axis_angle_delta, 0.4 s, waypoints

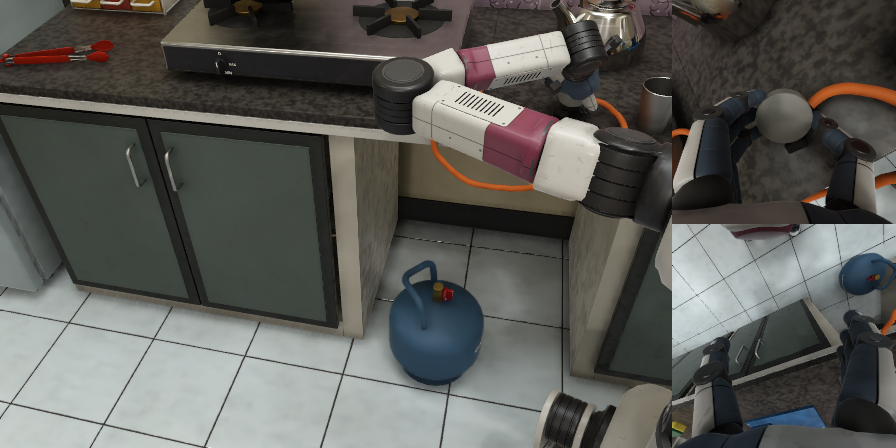R 455 69 933, 0 0 -100, 0 100 0, 126, tips 0 -75 145, 23 74 147, 0 74 147, -23 74 147. L 627 428 844, 66 16 -74, -32 -83 -46, 57, tips 0 38 144, 23 -28 146, 0 -37 146, -23 -29 147. Camera -555 130 1527, 59 46 -66, 58 -81 -6

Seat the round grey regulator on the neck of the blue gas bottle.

right position: 0.0 0.0 0.0; rotation: 0.14 0.90 -0.41 0.1
left position: -0.8 0.2 3.4; rotation: 0.09 0.52 -0.85 9.3; gripper: 4.2; thumb: 0.0 -2.9 -0.9; index: 0.0 1.8 -0.5; middle: 0.0 1.7 -0.3; ring: 0.0 1.7 -0.4
